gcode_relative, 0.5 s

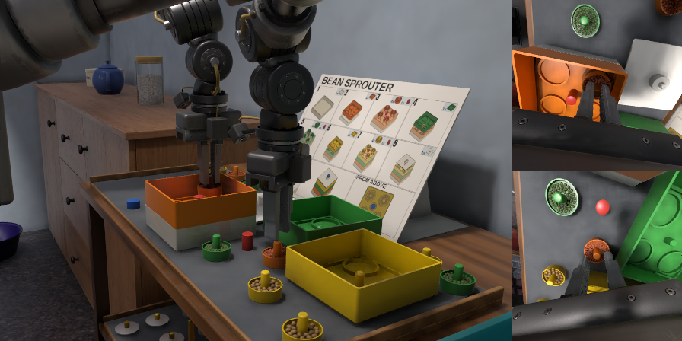R 482 -215 71, 0 0 -100, 87 50 0, 25. L 469 5 98, 0 0 -100, 100 0 0, 10. Camera 99 -833 341, 47 85 -24, 88 -48 1

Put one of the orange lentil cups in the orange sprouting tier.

T1 G91 G1 X0.0 Y-0.5 Z-21.9
T2 G91 G1 X-0.2 Y-0.7 Z-12.7 A0.0 B0.0 C0.0 S0.0
